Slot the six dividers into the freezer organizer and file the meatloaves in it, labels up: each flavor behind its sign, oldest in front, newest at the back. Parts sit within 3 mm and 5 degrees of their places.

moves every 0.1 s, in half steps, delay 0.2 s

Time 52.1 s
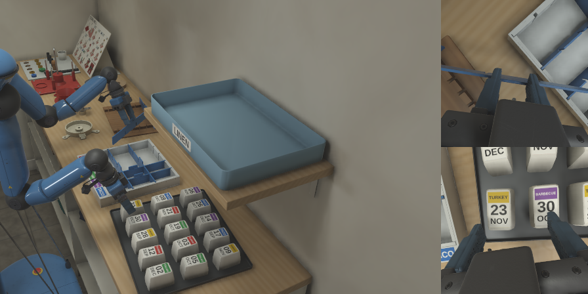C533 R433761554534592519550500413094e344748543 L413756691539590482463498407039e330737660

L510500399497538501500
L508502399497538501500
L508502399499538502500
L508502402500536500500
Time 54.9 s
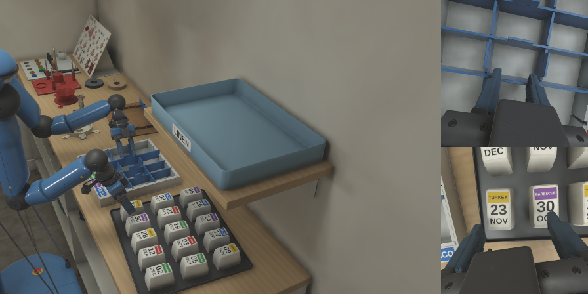C533 R433761554534592520550500413094e344748543 L418769639522590462413500450039e331739645

hold
L499500502
L500494500
L500470500
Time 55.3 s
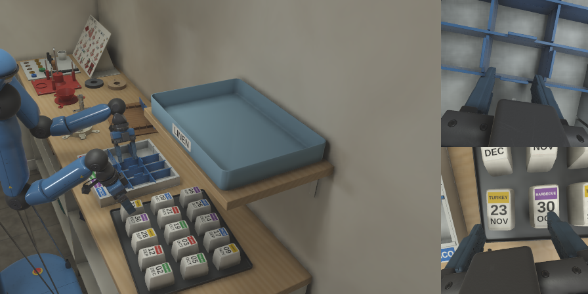C533 R433761554534592520550500413094e344748543 L418774640522590462413500450055e329740645

L501446505500498500500
L503446537498486499500
L503462572497474498500
L503480591497468498500
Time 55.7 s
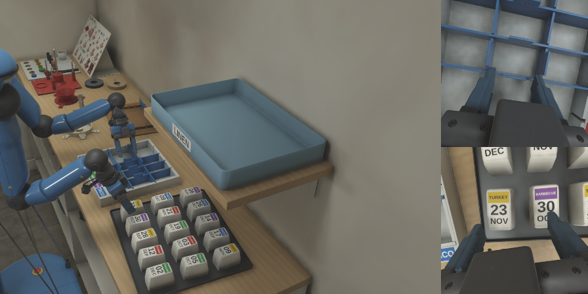C533 R433761554534592520550500413094e344748543 L418766641523590463414500448055e331739645

L505494599497466498500
L506502602497464498500
L505502599499464497500
L505502599499464497500
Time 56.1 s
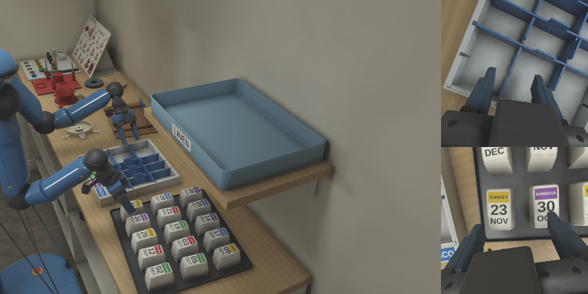C533 R432761554534592520550500413094e344748543 L419762662533589467430500429055e331738651

L504500601499464497500
L504500601499464497500
L504500601498464496500
L503502603500464496500
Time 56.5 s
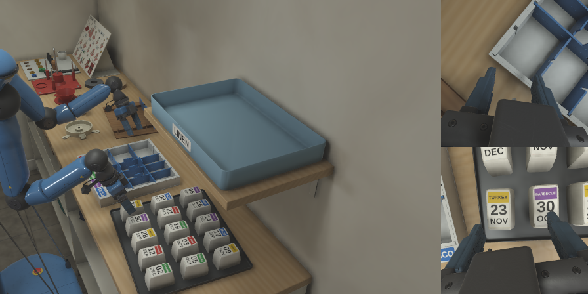C533 R433761554534592520550500413094e344748543 L420763684542588477452500412055e330737658

L505500604500464496500
L504500601499464497500
L503500603500464496500
L501502602500464496500
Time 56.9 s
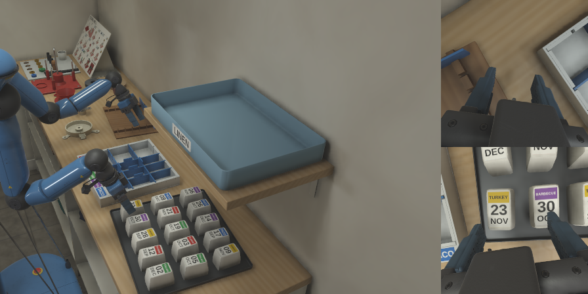C533 R432761554534592520550500413094e344748543 L421763707550586488478500402055e331734665

L501500602502464497500
L503500603502464497500
L501500602500464496500
L501500602500464496500
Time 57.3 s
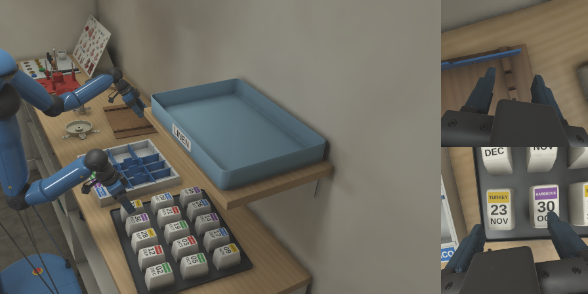C533 R432761554534592520550500413094e344748543 L422763730553584503505500400055e333730674

L501500602502466497500
L501500587502470497500
L500500568501476498500
L501498536503486499500
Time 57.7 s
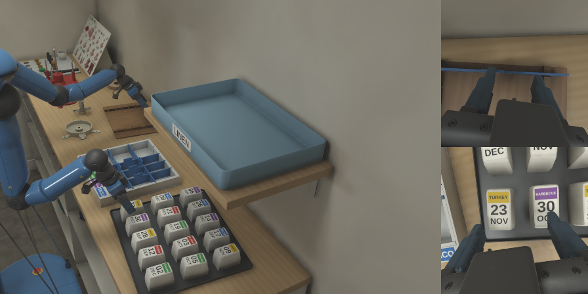C533 R433761554534592520550500413094e344748543 L422764752553583517531499405055e336722683

hold
L498500499
L500500500500500500500
L500500500
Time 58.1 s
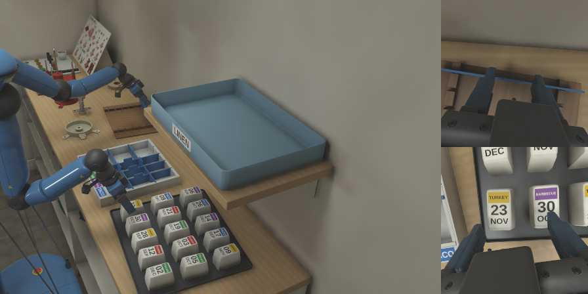C533 R433761554534592520550500413094e344748543 L422764759552582523540500408055e338717687

L500502500
L498518499
L498534499
L498540499
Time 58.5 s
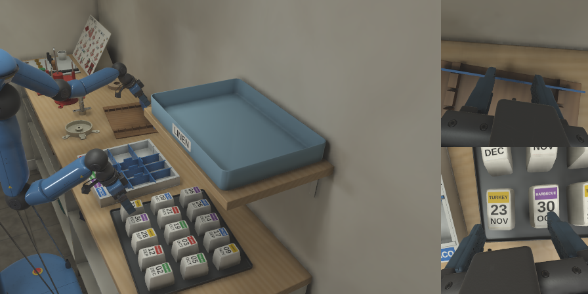C533 R433761554534592520550500413094e344748543 L422764759552582523540500408055e338717687

L500536500
L500522500
hold
hold
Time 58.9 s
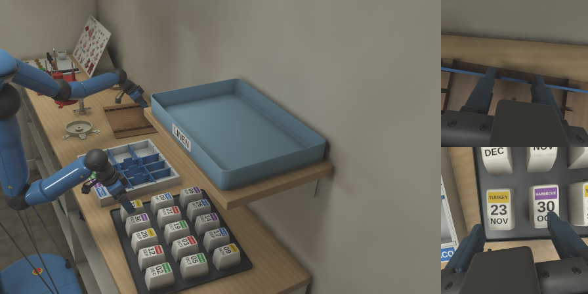C533 R433761554534592520550500413094e344748543 L422773759552582522540500408055e338717687

L498498499500500500492
hold
hold
hold
L500500500500500500492
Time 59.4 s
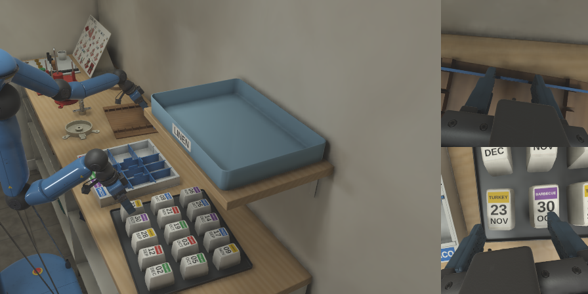C533 R433761554534592520550500413094e344748543 L422773759552582523540500408055e338717687

L500500500500500500492
L500500500500500500492
hold
L500498500500500500492
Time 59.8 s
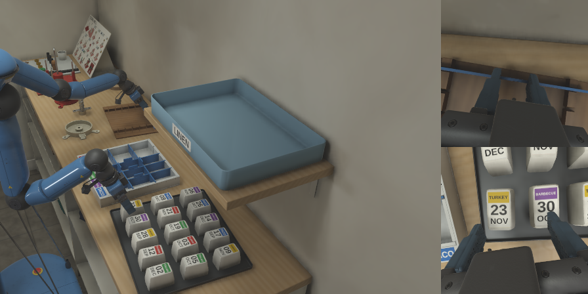C533 R433761554534592520550500413094e344748543 L422773759552582522540500408040e338717687

hold
hold
L498468499
L499436497500502500500
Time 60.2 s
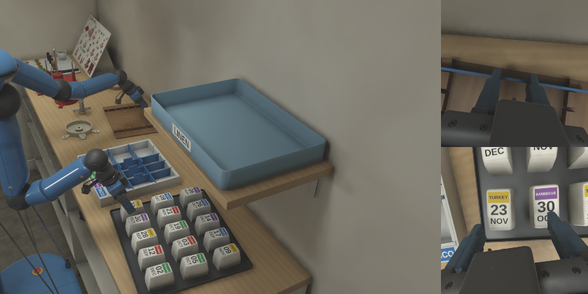C533 R433761554534592520550500413094e344748543 L422773759552582522540500408039e338717687

L500418488500506500500
L498416473500510500500
L495444443498522499500
L495480417498532499500
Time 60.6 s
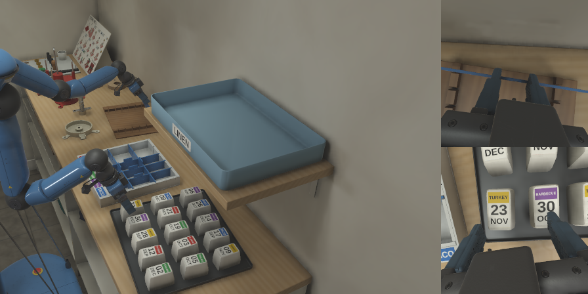C533 R433761554534592519550500413094e344748543 L422759757553582521537500407039e338718686

L494498403497538501500
L493502400497540501500
L493504400498540499500
L492504399498538499500
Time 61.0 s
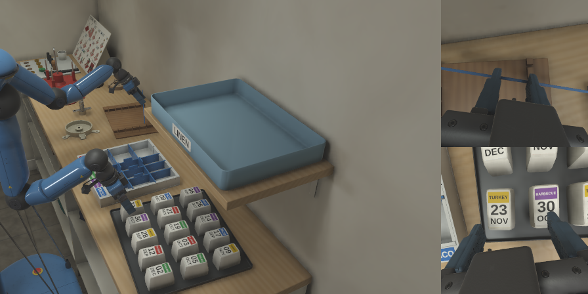C533 R433761554534592519550500413094e344748543 L420754739556583507514499401039e334725680

L492504399498538499500
L491504400497540501500
L491504400499540502500
L491504400499540502500
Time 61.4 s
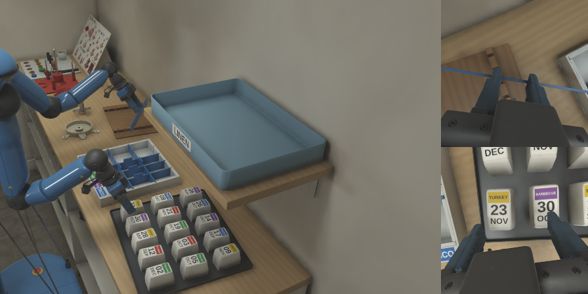C533 R433761554534592519550500413094e344748543 L418755718556582490485499401039e330731673

L491502400498538499500
L488502401498538499500
L488502401497540501500
L488502404497538501500
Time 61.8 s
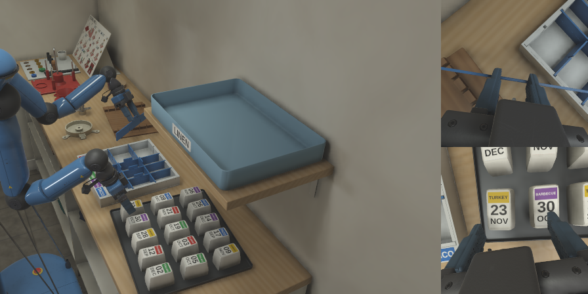C533 R433761554534592519550500413094e344748543 L416755696550582474457498410039e328735666

L487504403497538501500
L487502403499538502500
L488502404499538502500
L486502407497538501500
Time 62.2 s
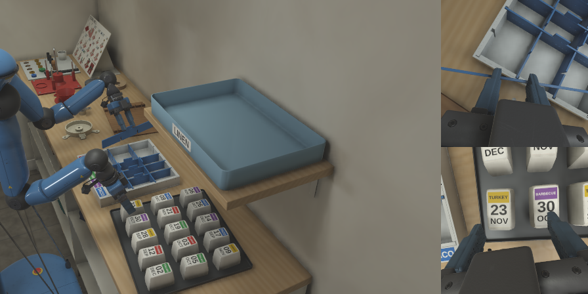C533 R433761554534592519550500413094e344748543 L413756674540582460432497426039e327738659

L488500420497532501500
L491500438500526500500
L493500465500514500500
L497500489
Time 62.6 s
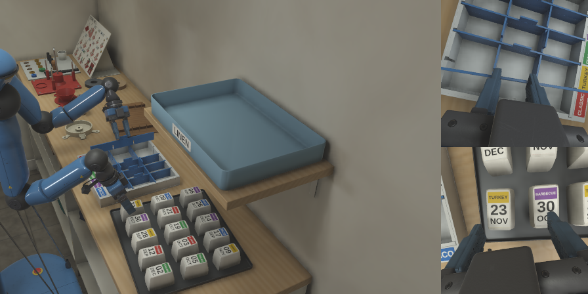C533 R433761554534592520550500413094e344748543 L411756655528582451416496446039e328739654

hold
hold
L499514502498502499500
L501530503
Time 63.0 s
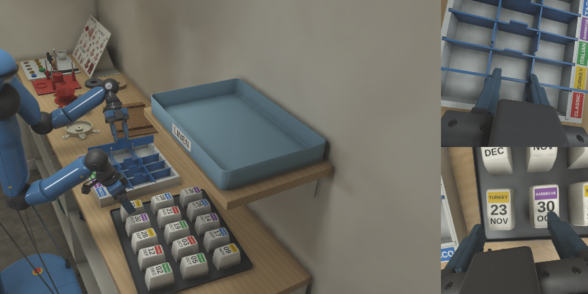C533 R433761554534592520550500413094e344748543 L410757653526582449414496450039e328739652

L501532503
L499526502
L502516504
L507508504
